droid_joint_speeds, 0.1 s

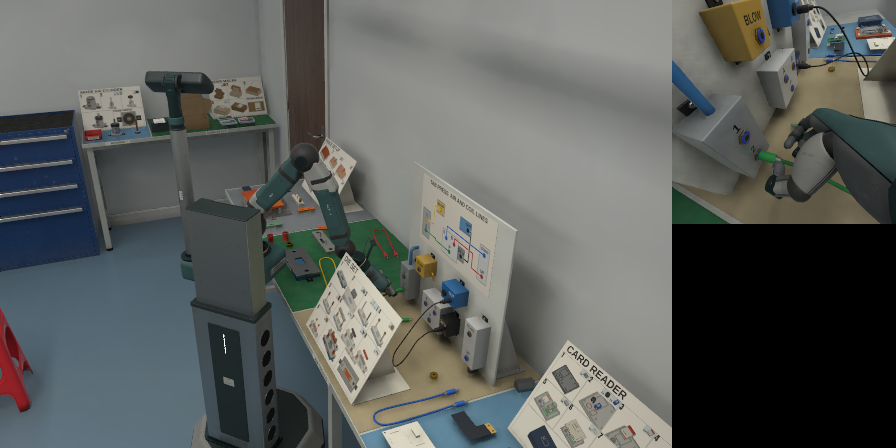R joints 78 31 132 -28 76, 200 -500 930, 66 -33 -67, -64 -71 -28, 14, tips 18 26 107, 17 67 108, 6 43 74. Torso joints 667. Base. Camera -1511 -1055 2063, 82 37 -44, 41 -91 0

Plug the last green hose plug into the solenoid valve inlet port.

[-0.16, -0.75, 0.24, 1.11, 0.57, 0.86, 0.000, 0.000, 0.000, 0.000, 0.000, 0.000, 0.000, 0.000, 0.000, -0.001, 0.000, 0.000, 0.00]
